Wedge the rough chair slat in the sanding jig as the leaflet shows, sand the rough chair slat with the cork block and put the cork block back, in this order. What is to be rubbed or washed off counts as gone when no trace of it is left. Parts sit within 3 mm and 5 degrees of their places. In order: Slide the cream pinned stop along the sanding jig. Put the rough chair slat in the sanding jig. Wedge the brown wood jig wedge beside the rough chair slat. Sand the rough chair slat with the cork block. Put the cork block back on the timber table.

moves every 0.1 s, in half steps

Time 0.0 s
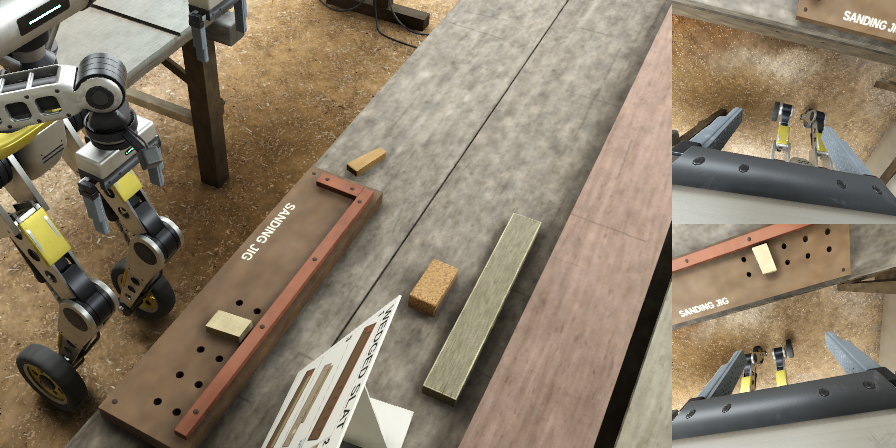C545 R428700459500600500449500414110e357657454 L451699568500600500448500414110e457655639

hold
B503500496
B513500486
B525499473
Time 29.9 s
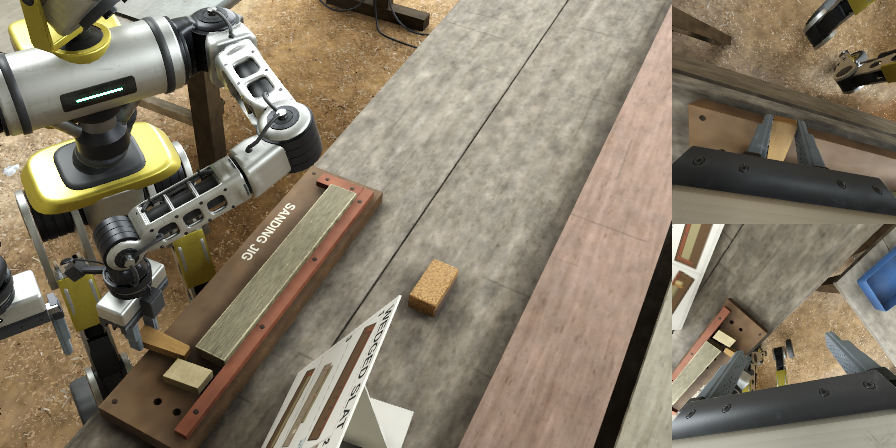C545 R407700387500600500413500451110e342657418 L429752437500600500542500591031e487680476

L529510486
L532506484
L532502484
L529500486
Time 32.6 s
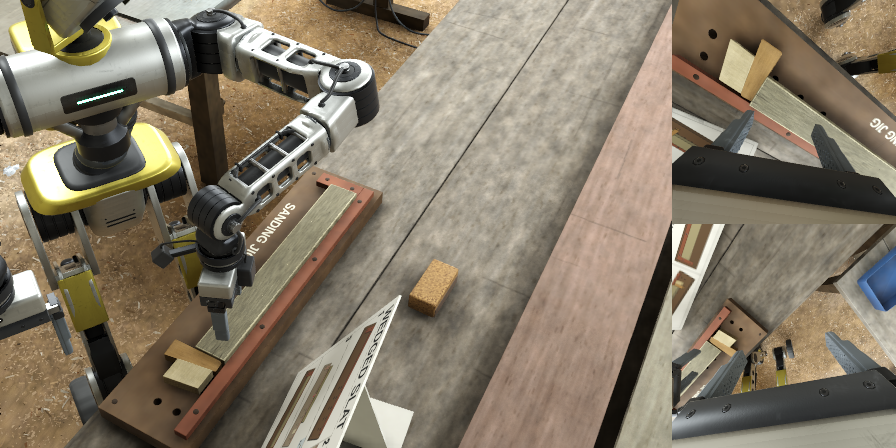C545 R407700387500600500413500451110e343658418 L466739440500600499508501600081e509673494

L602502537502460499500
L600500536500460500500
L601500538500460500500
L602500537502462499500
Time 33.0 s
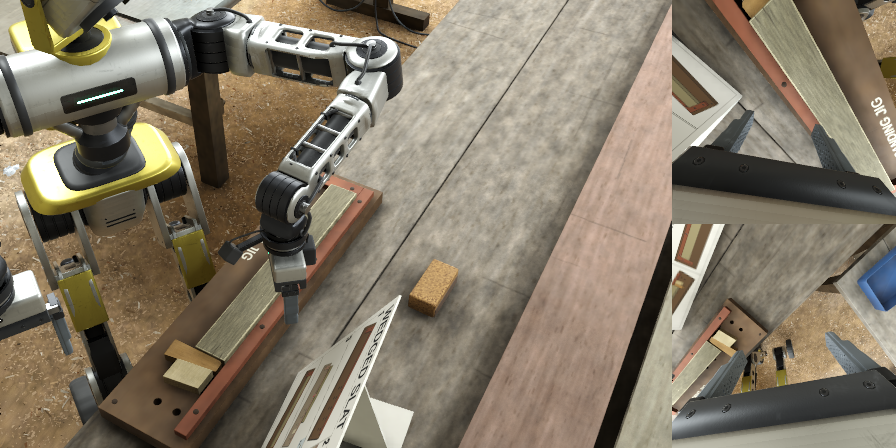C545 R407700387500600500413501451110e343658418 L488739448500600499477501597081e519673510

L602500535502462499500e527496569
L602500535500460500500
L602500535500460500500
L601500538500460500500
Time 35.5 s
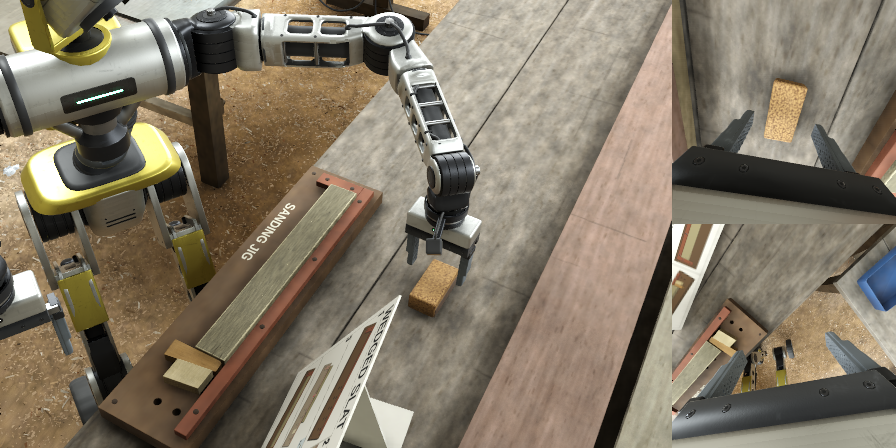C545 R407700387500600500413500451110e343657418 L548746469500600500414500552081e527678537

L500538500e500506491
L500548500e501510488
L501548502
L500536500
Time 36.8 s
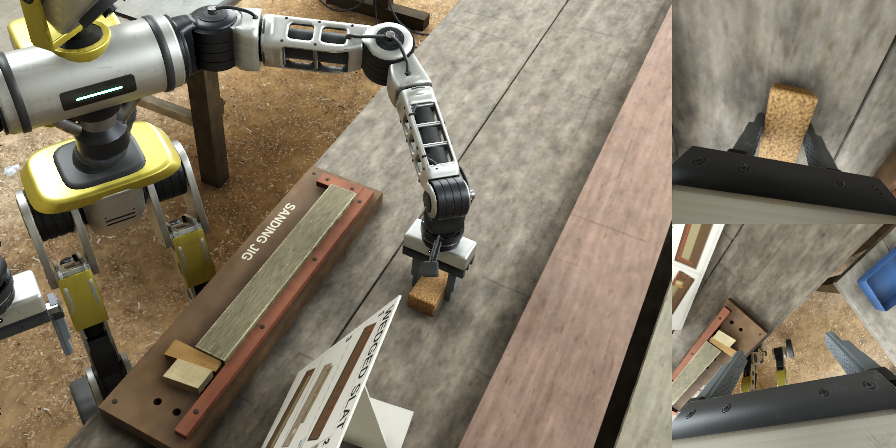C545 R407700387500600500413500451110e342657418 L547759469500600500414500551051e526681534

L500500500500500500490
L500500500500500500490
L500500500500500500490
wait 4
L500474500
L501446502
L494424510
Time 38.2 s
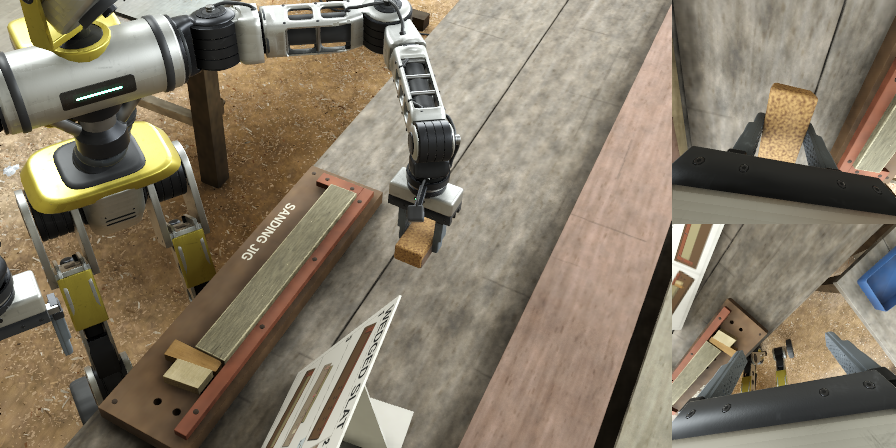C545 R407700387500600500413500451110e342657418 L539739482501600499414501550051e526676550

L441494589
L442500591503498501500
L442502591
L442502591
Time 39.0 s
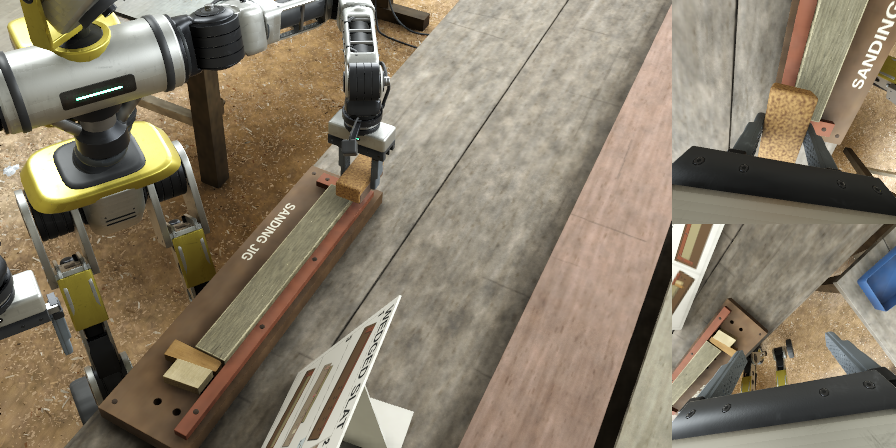C545 R407700387500600500413501451110e342657418 L515740520501600499413501549051e509684590

L460534560
L478536533
L492530511
L501518502
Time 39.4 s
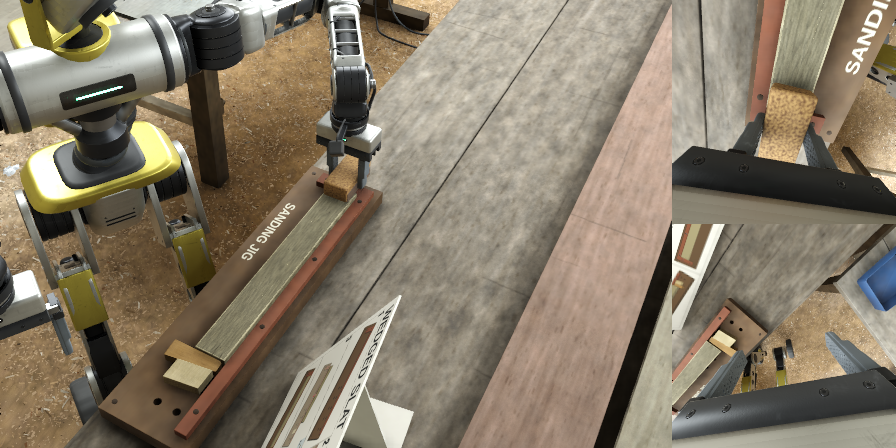C545 R407700387500600500413500451110e342657418 L511746526500600500413500549051e501684598

hold
hold
hold
L494506487
L482506467
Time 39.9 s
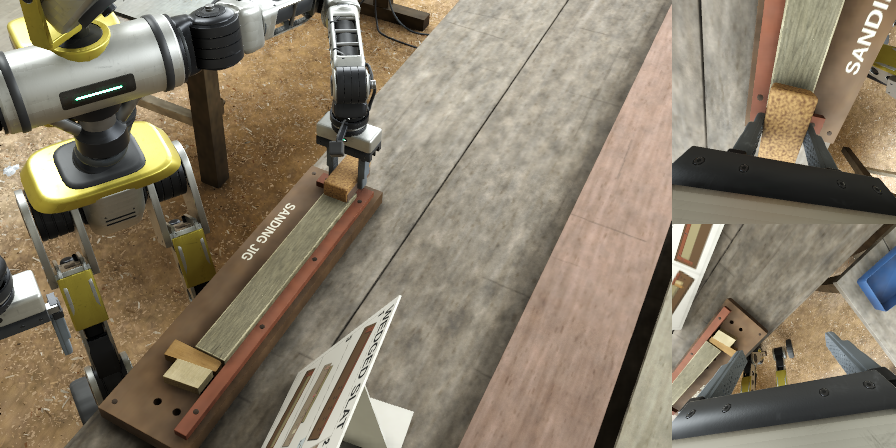C545 R406700387500600500413500451110e342657418 L510746526500600500413500549051e502684597

L467506441
L455506417
L447508406
L446508402
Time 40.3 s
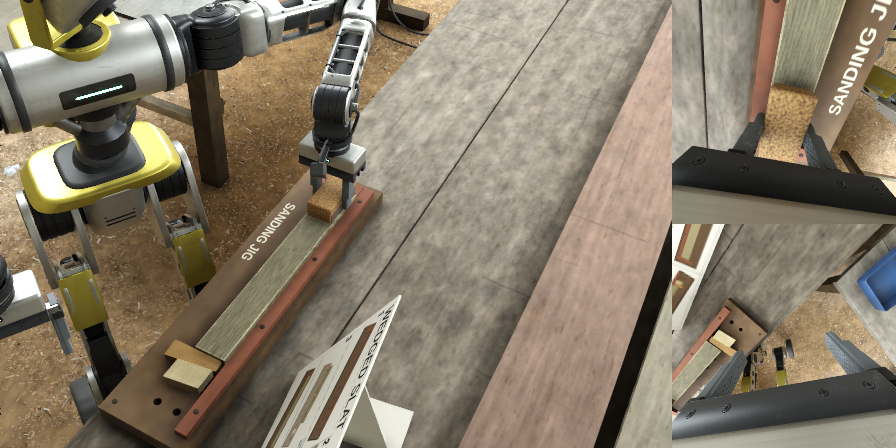C545 R406700387500600500413500451110e342656418 L502746510501600500413501549051e517681579

L445508400
L444508398
L444508398
L443508401
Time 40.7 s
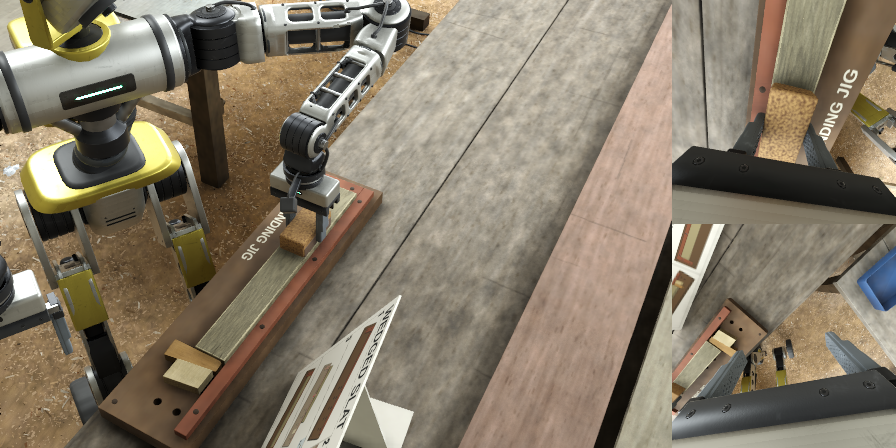C545 R406700387500600500413500451110e342657418 L490746489501600500413500549051e527677549

L443508401
L444508398
L444508398
L442508399
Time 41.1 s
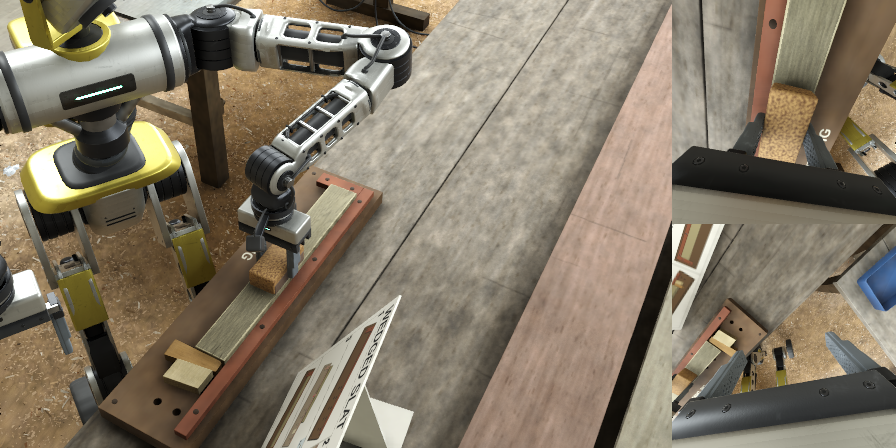C545 R407700387500600500413500451110e342657418 L478746468501600500413500549051e524676521

L442508399
L444508398
L445508400
L443508401
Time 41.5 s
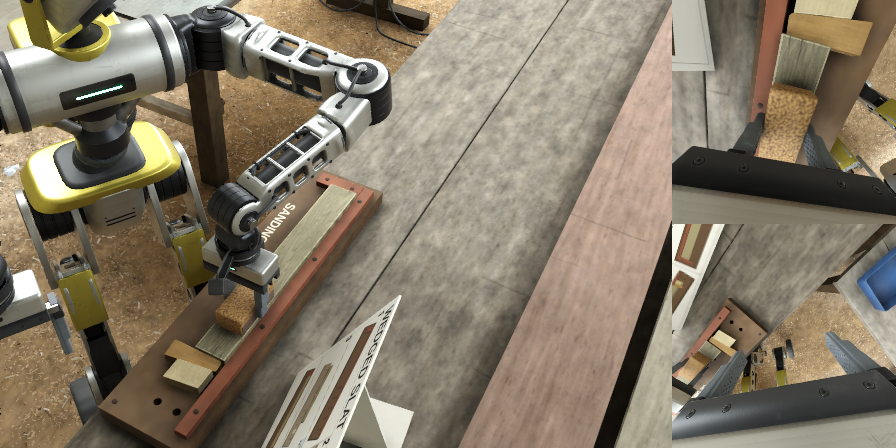C545 R407700387500600500413500451110e342656418 L467746447501600500413500549051e514678499

L445510405
L448510412
L458510427
L470510448
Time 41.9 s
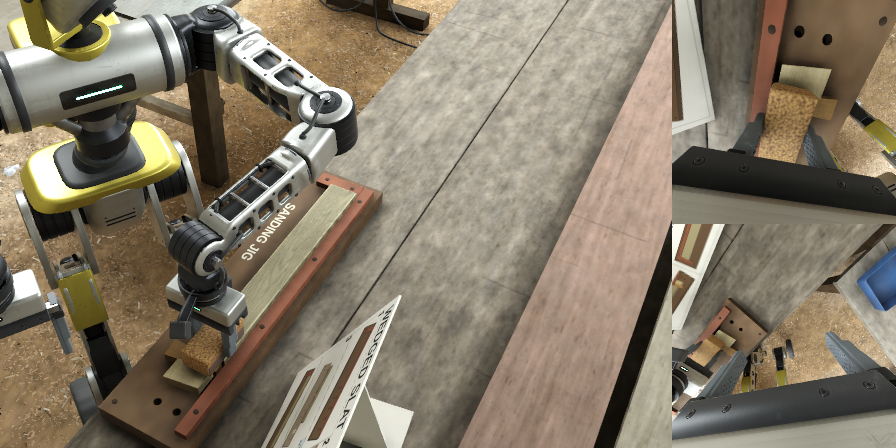C545 R406699387500600500413500451110e342656418 L456746429501600501413500549051e500680484

hold
L500510504
L515510531
L529510555
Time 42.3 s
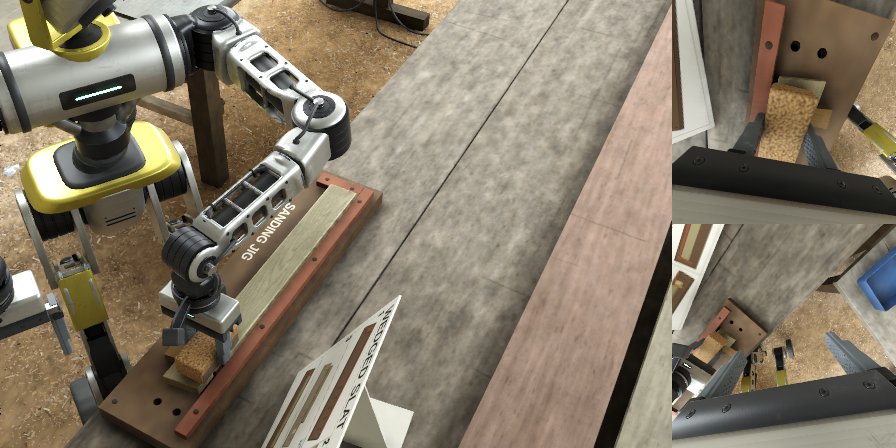C545 R406700387500600500413501451110e342657418 L456746428500600500413501549051e500681484

L543510575
L549510587
L552510593
L553510594
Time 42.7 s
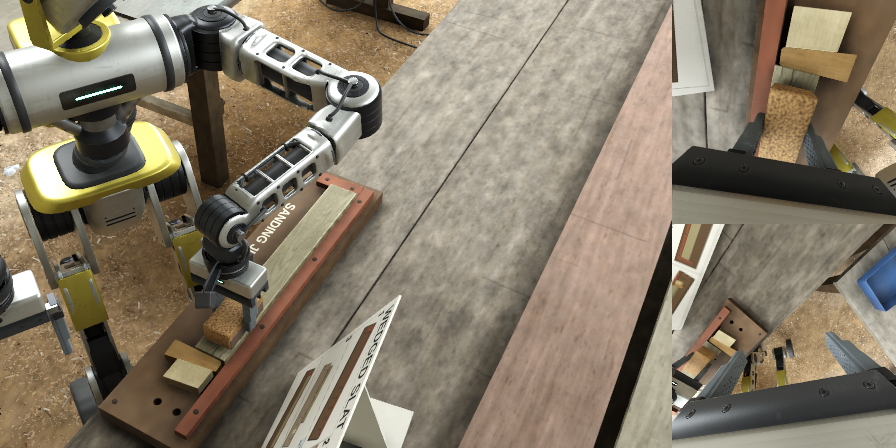C545 R406700387501600500413501451110e342657418 L465746445500600499413501549051e513680498

L552510597
L552510597
L554510596
L554510596
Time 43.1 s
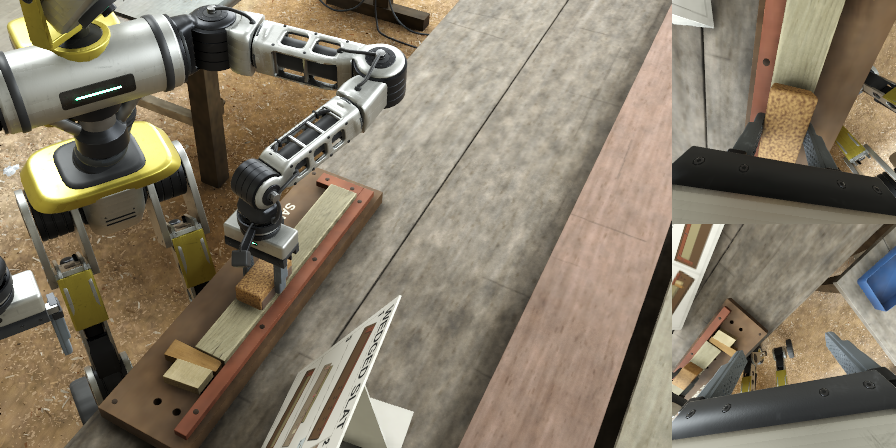C545 R406700387501600500413501451110e342657418 L476746465500600499413501549051e523680519

L554510596
L552510597
L552510597
L552510597
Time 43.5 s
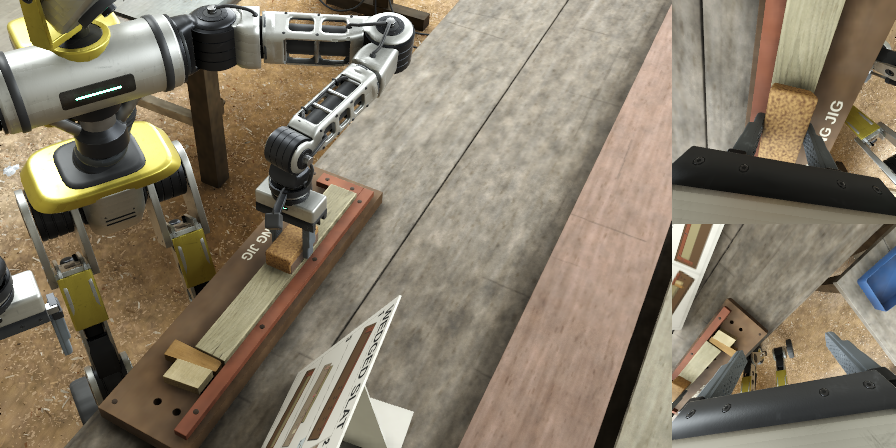C545 R406700387501600500413501451110e342657418 L487746484500600499413501549051e527680544

L552510597
L552510597
L554510596
L554510596
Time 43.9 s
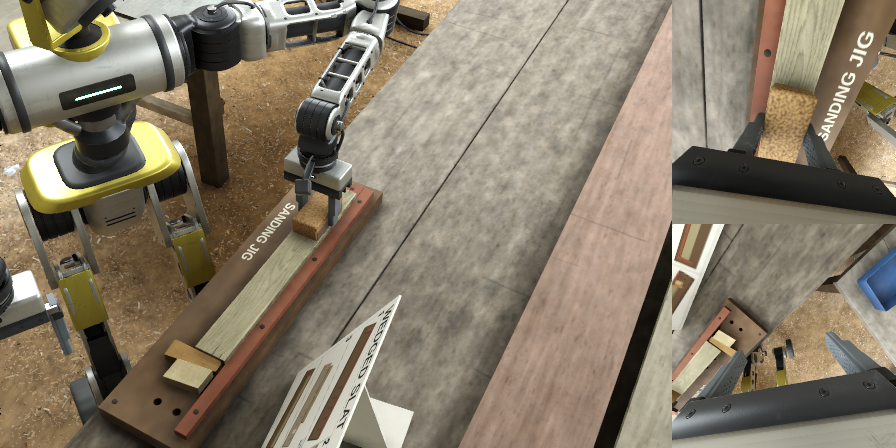C545 R406700387501600500413501451110e342657418 L498746504500600499413501549051e520680572

L550510594
L547510588
L542508577
L532508562
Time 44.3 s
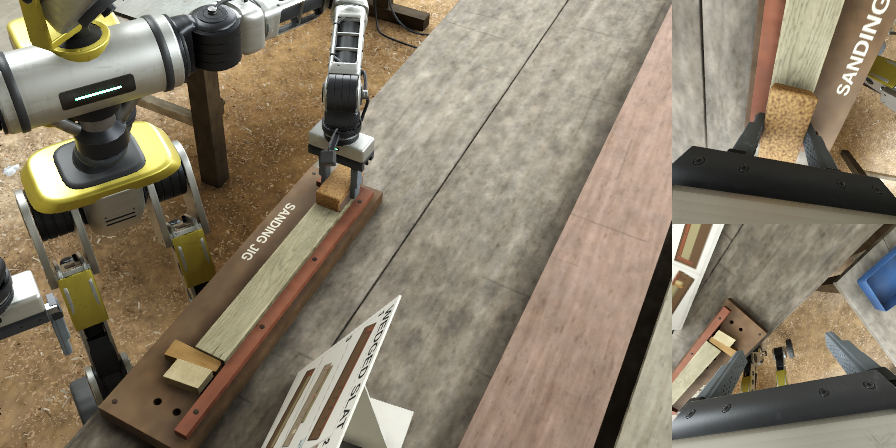C545 R406700387501600500413501451110e342657418 L508746521500600499413501549051e507678593

L521508539
L511508519
hold
hold
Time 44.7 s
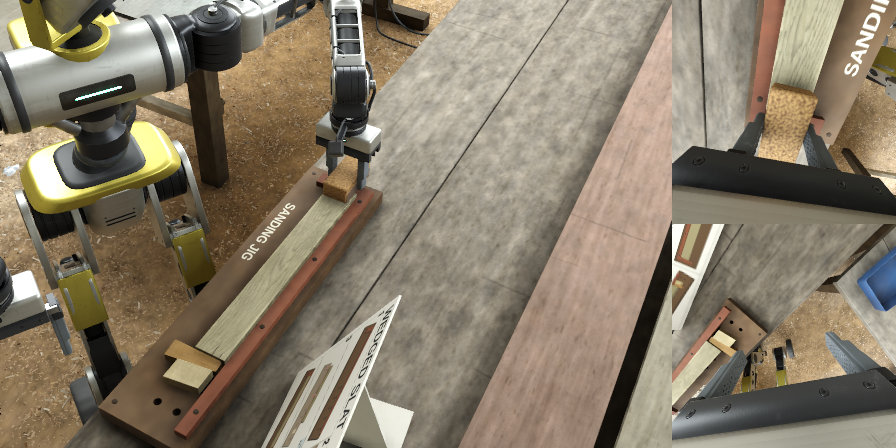C545 R406700387501600500413501451110e342657418 L510746526500600499413500549051e503677597

L507482496
L514466487
L528468457
L546478431
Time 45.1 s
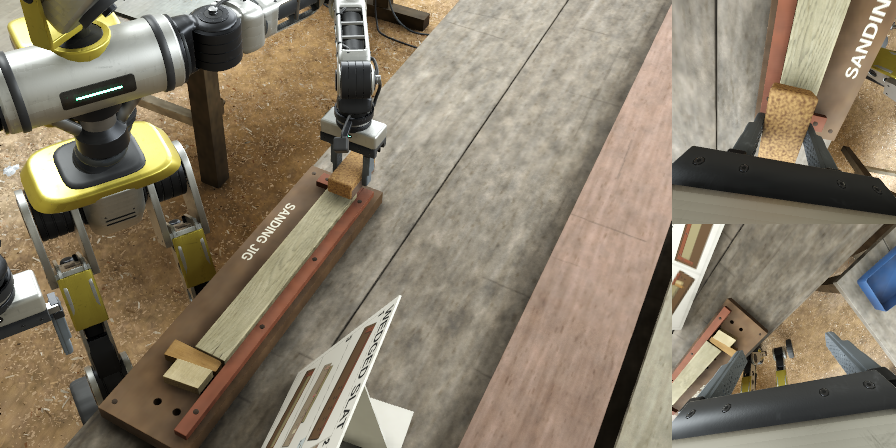C545 R407699387500600500413500451110e342657418 L514741522500600500413500549051e506678593

L556488415
L557496412500502500500
L557498412
L557498412
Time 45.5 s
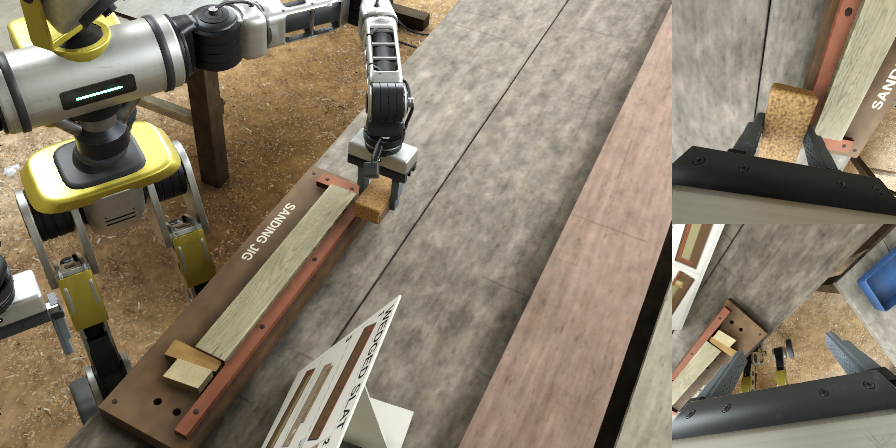C545 R407700387500600500413500451110e342656418 L526740503500600501413499550051e519679574

L557500412
L559502411e530502407
L559504411499502498500e524498404
L557510412
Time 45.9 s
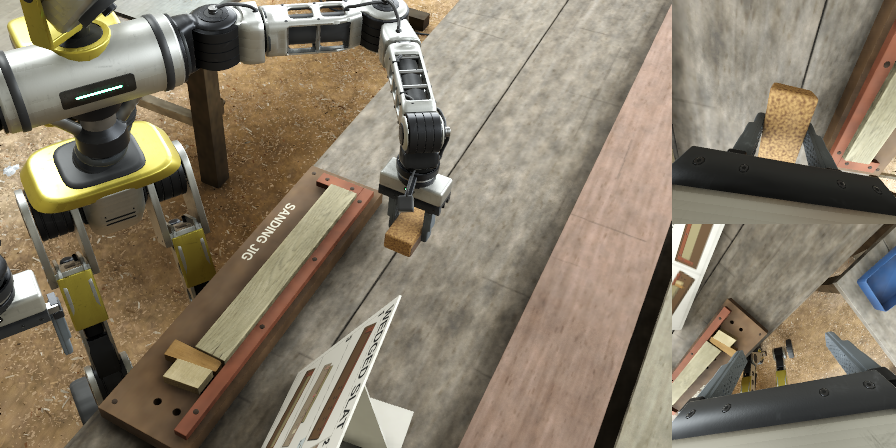C545 R407700387500600500413500451110e342656418 L538740484499600501413499550051e526679554

L553530421501502497500
L545552433
L529568459
L513574485
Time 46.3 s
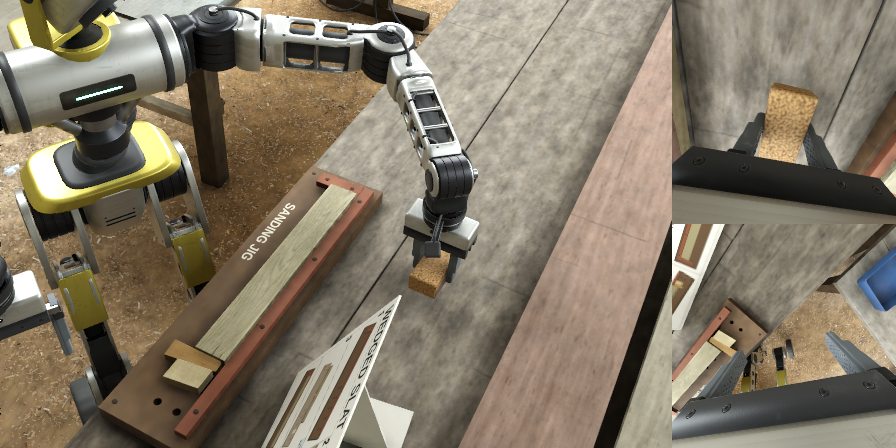C545 R407700387500600500413500451110e342656418 L547750469500600502414499551051e527683537

L504560500
L502540504
L501520502
hold
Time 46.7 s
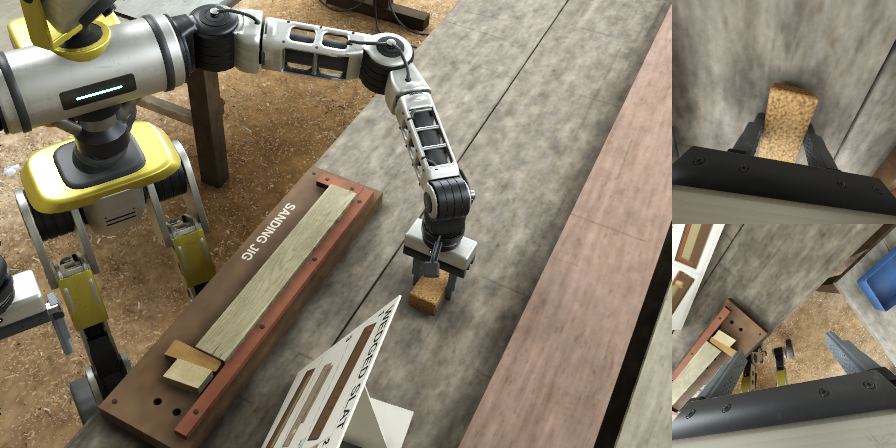C545 R407700387500600500413500451110e342656418 L548759469501600501414500551051e526687536

hold
hold
L500500500500500500500
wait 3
L500502500500500500530
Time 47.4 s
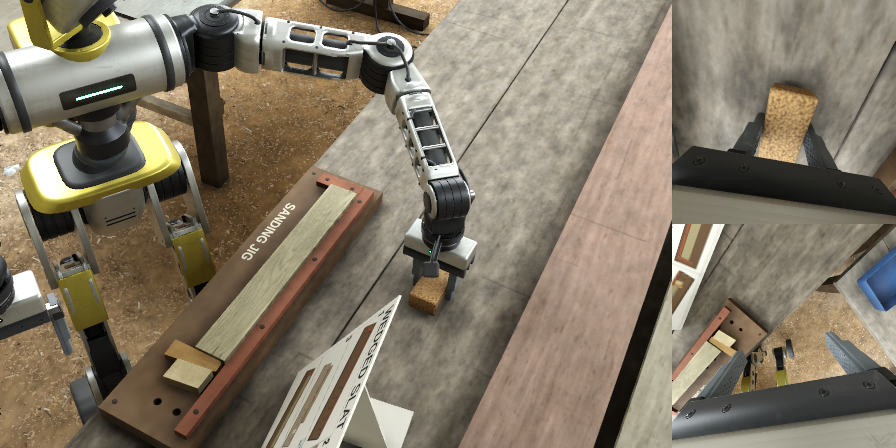C545 R407700387500600500413500451110e342656418 L548759469501600501414500551051e526687536

hold
hold
hold
L500490500
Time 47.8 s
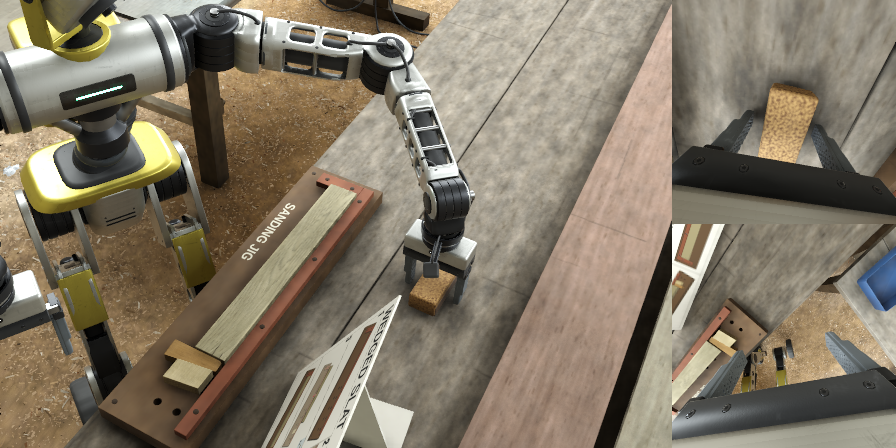C545 R407700387500600500413500451110e342656418 L548759469501600501414500551081e526687536

L500468500
L498444501
L495422503501500502500
L486408507
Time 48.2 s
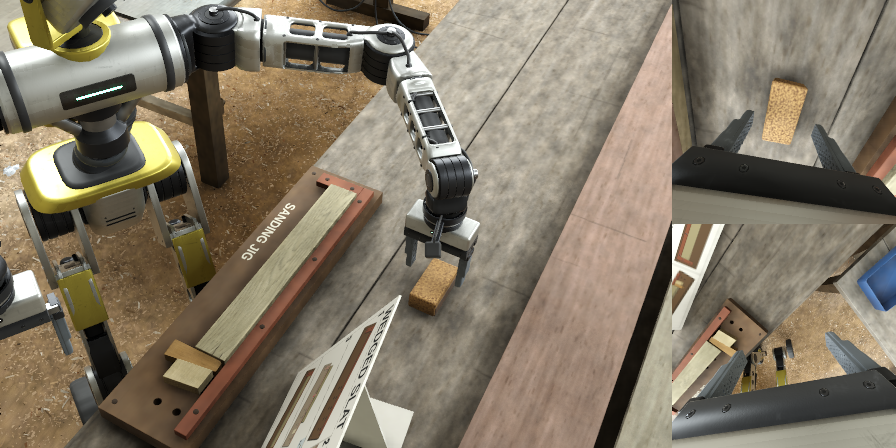C545 R407700387500600500413500451110e342656418 L547745470500600501414500551081e527683538

L469406513498500501500
L453414518
L444424523
L446438522501500502500
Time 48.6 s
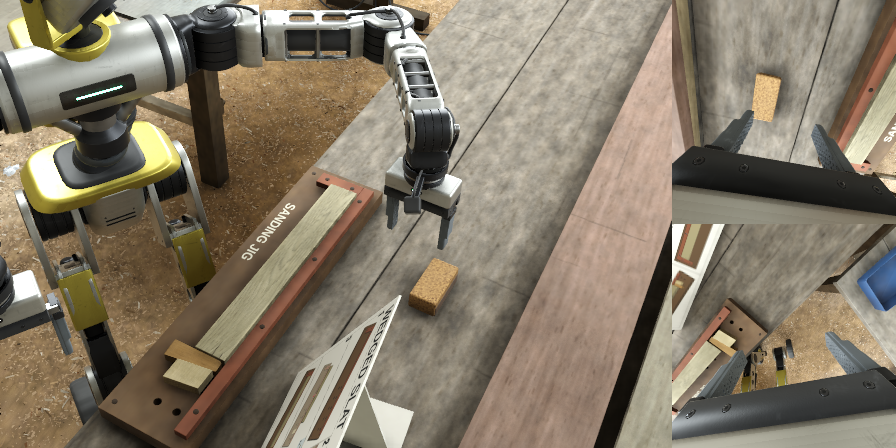C545 R407700387500600500413500451110e342656418 L537727474501600500414501551081e527678545

L455454517e498482519
L470470512
hold
L496498502
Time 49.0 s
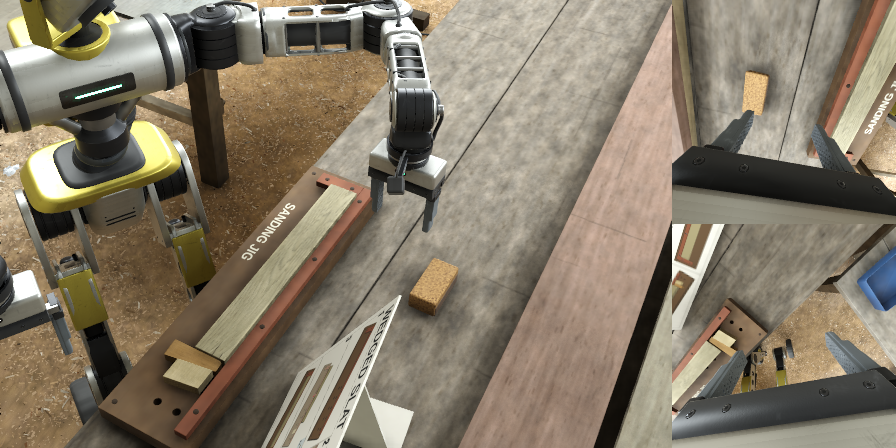C545 R407700387500600500413500451110e342656418 L532722476500600500414500551081e527676548

hold
hold
hold
hold
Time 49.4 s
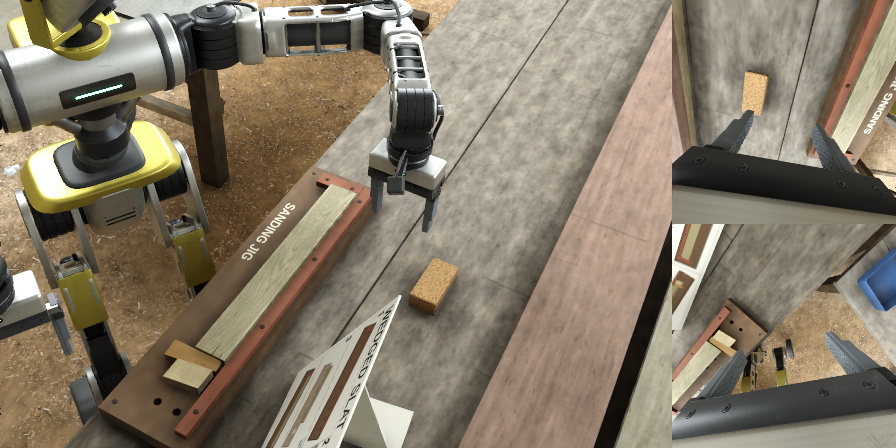C545 R407700387500600500413500451110e342656418 L532722476500600500414500551081e527676547

hold
hold
hold
hold
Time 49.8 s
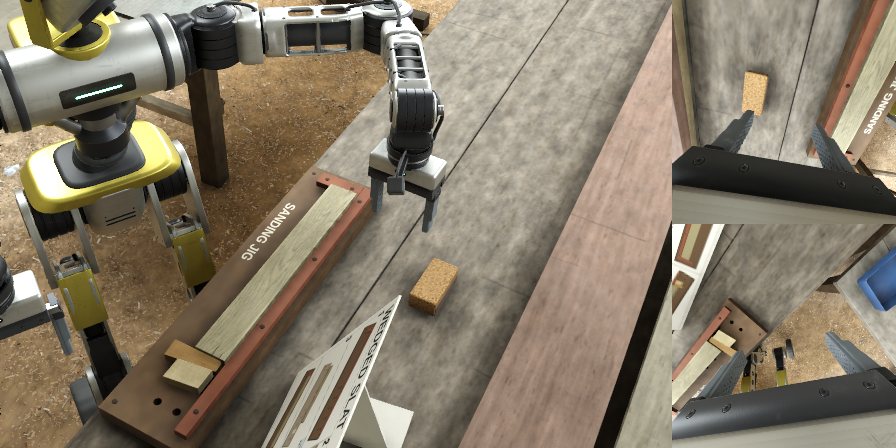C545 R407700387500600500413500451110e342656418 L532722476500600500414500551081e527676547

done
